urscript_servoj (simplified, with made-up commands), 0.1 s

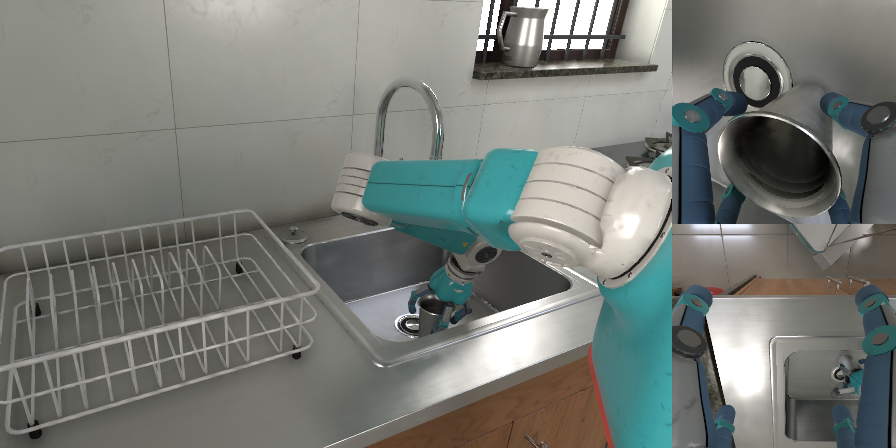R joints 94 13 -51 79 86 -112 -7, 417 41 417, 0 0 -100, 0 100 0, 126, tips 0 -73 123, 72 0 123, 0 72 123, -72 0 123. L joints 50 64 -77 98 -129 70 -19, 449 411 74, 18 28 -94, 27 -94 -23, 75, tips 0 44 123, 44 0 123, 0 -44 123, -44 0 123. Torso joints 426. Camera -468 367 686, 87 25 -42, 30 -95 4
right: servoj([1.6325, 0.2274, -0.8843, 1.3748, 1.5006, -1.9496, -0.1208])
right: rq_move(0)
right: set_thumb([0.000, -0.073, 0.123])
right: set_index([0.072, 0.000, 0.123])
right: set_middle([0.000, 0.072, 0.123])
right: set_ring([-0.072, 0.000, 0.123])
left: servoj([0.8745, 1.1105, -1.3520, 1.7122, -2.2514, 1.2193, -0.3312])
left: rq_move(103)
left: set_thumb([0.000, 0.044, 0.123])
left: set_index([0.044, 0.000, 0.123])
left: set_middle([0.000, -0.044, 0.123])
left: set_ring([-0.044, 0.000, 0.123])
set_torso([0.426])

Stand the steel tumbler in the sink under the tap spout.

left: rq_move(159)
left: set_thumb([0.000, 0.032, 0.123])
left: set_index([0.032, 0.000, 0.123])
left: set_middle([0.000, -0.032, 0.123])
left: set_ring([-0.032, 0.000, 0.123])
